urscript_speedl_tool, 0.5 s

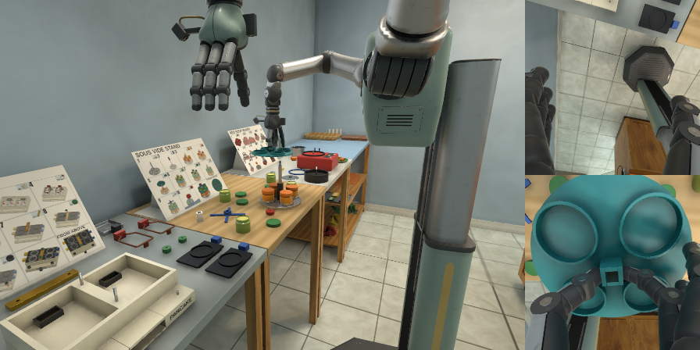R 42 224 1264, -1 100 0, 39 0 92, 17, tips 0 -18 144, 23 80 145, 0 16 146, -23 80 145. L -59 5 523, 0 100 0, 31 0 95, 126, tips 0 76 145, 23 -74 147, 0 -74 147, -23 -74 147. Base. Camera 466, -1 27 96, 100 2 0

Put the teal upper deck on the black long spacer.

speedl(in_tool([-0.094, -0.069, 0.012, 0.00, 0.00, 0.00]), a=5) # right
rq_move(251) # right
set_thumb([0.000, 0.000, 0.000]) # right
set_index([0.000, 0.000, 0.000]) # right
set_middle([0.000, 0.000, 0.000]) # right
set_ring([0.000, 0.000, 0.000]) # right
speedl(in_tool([0.001, -0.002, 0.001, 0.00, 0.00, 0.00]), a=5) # left
rq_move(0) # left
set_thumb([0.000, 0.000, 0.000]) # left
set_index([0.000, 0.000, 0.000]) # left
set_middle([0.000, 0.000, 0.000]) # left
set_ring([0.000, 0.000, 0.000]) # left
set_base([0.000, 0.000, 0.000])
